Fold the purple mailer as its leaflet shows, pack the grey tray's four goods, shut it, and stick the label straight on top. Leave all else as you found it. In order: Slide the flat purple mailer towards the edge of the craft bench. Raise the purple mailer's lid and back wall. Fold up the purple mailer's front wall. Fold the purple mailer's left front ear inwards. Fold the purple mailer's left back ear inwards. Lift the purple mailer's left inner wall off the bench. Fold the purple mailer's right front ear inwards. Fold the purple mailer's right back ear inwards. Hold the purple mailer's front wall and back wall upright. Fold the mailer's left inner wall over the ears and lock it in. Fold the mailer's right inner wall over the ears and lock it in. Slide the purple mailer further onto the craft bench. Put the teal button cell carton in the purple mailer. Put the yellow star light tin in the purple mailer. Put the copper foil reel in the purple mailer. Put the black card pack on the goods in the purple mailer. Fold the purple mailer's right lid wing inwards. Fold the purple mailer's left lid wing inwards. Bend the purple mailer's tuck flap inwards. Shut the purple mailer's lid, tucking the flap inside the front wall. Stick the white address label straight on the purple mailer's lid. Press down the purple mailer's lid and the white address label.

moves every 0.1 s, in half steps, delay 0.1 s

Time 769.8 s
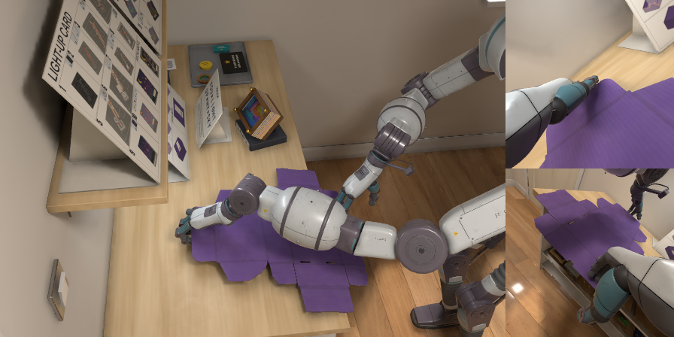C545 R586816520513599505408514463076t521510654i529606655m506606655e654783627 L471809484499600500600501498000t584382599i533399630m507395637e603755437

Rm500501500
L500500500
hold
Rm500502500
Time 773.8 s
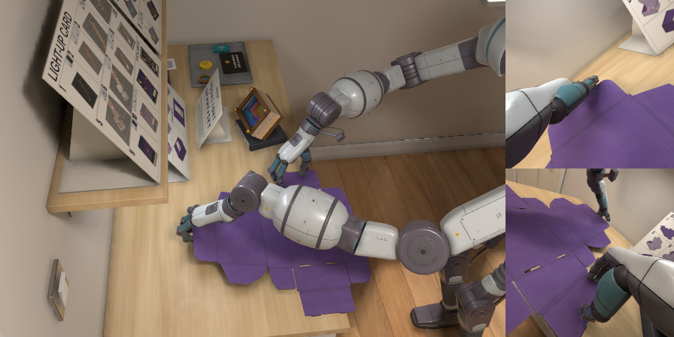C545 R534812550500600499411500455060t521517653i530597655m506598655e642769638 L472807484500600500600500498000t584382599i533399630m507395637e603756436

R503524500i500502500 L545416510498500516500
L557408514500500520500i500502499e539528439
L564410514501500523500e541526441
Rt503502501i500502500 L571416515501502523500i500503499
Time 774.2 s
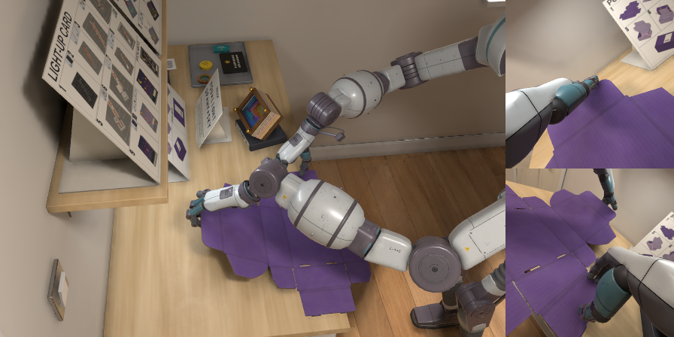C545 R534812550500600499411500454060t521517653i530597655m506598654e642768638 L480791485488599500599512499000t584382599i533397630m507395637e610761426

L580422516501502523500i500503500
Ri500503500 L586430518500502524500t501501500
L593438518498500523500i500503500
L597448519498500523500e553532462
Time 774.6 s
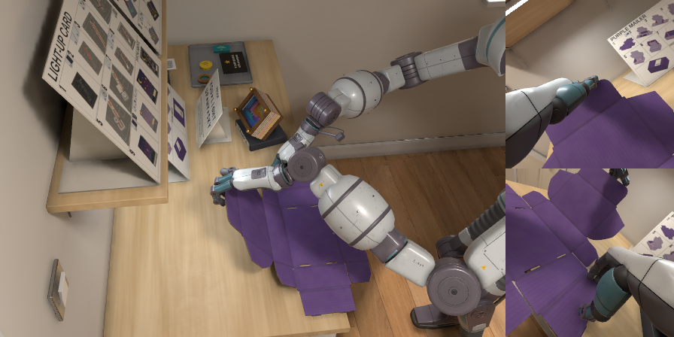C545 R534812550501600500411500454060t521517653i530598655m506598654e642768638 L495773488470595501595530499000t584382598i533399630m507395637e620768416

L603456521499502522500t500501500i500503499
Rm499500501 L609468520499502522500
L610478519499500522500t499500500
L612490520499500522500e571540477
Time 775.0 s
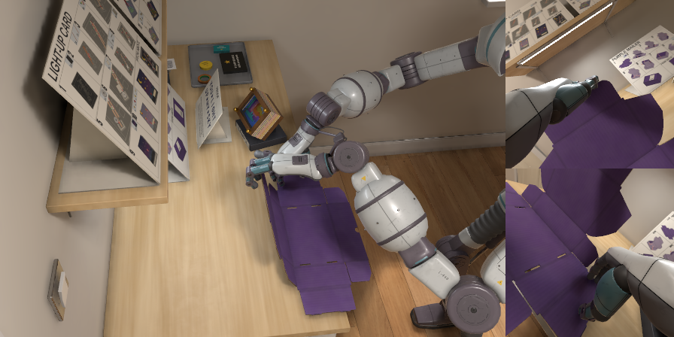C545 R534812550501600500411501454060t521518653i530598654m506599654e642768638 L516762491454589502589546499000t584383598i533400629m507395637e632775409

Rt504502500i501502500 L612502520499500519500e573538479
L612512523500500517500e579540483
L611522521500500517500i501500500e590542489
L609534520497500518500e597540489
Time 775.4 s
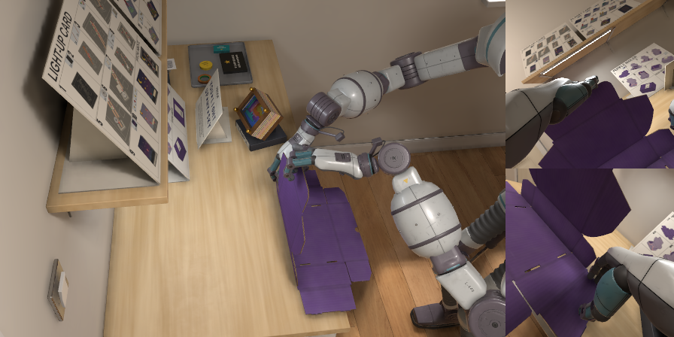C545 R534812550501600500411500454061t521517653i530599654m506598654e642769638 L539761494441581502581559499000t583383598i533401629m507395637e648784405

L603544518498500516500e603536488
L591550517498500516500i500499500e600532489
Ri499500500 L578550515499502514500e593526491
R503526500i499499500 L569554513499502512500e586520491
